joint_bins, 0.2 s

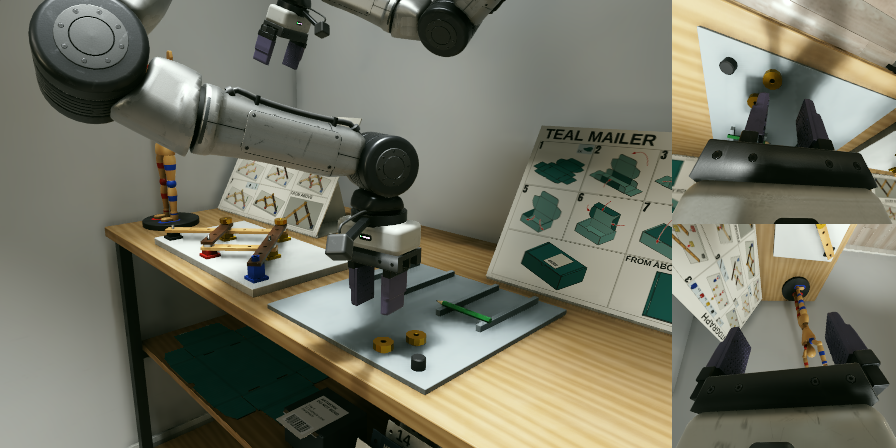R joints 54 -17 -57 73 39 -90 10, 494 237 396, 14 35 -93, -85 53 6, 94. L joints -37 25 -64 111 -24 -74 29, -76 75 74, 0 0 -100, 67 74 0, 36. Torso joints 542. Camera -702 146 336, 97 -3 -25, -3 -100 -1

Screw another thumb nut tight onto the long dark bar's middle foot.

128 128 128 128 128 128 128 255 121 123 130 120 120 135 144 98 128
